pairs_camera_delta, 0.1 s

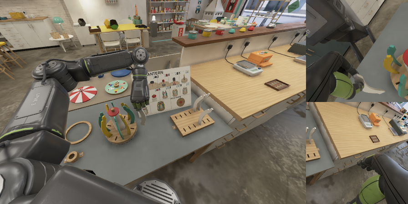R 422 51 242, 1 69 72, 53 -62 59, 96, tips 15 -12 123, 21 106 124, 4 106 125, -13 107 122, -28 104 102. L -68 29 486, 3 69 72, 3 -72 69, 0, tips 15 -37 124, 16 -53 125, 7 -45 63, -10 -42 56, -22 -41 51. Base. Head 17 46. Camera 1406, 0 -70 -72

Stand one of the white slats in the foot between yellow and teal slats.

R: position x=+0 y=+0 z=+0 rotation rx=+0.0 ry=+0.0 rz=+0.0 thumb thumb_x=+0 thumb_y=+0 thumb_z=+0 | L: position x=-17 y=+1 z=+0 rotation rx=+0.0 ry=+3.0 rz=+4.6 grip=+1 thumb thumb_x=+1 thumb_y=-11 thumb_z=-4 index index_x=+2 index_y=+12 index_z=-4 middle middle_x=+0 middle_y=+1 middle_z=+1 ring ring_x=+0 ring_y=+0 ring_z=+0 little little_x=+0 little_y=+0 little_z=+0 | base forward=+0 left=+0 turn_left=+0.0 | head pan=-0.1 tilt=+0.0
